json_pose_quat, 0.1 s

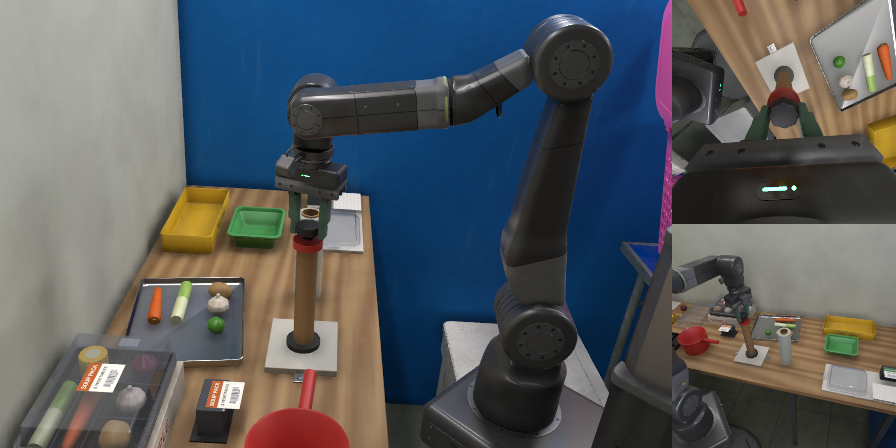R 399 205 258, 0 0 -100, 90 43 0, 40. Base. Camera -309 865 762, 62 -64 -45, -69 -72 6
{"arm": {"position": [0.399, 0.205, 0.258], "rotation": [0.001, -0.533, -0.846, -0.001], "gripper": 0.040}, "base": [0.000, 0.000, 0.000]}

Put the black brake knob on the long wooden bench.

{"arm": {"position": [0.398, 0.205, 0.257], "rotation": [0.002, -0.295, -0.955, 0.000], "gripper": 0.030}}
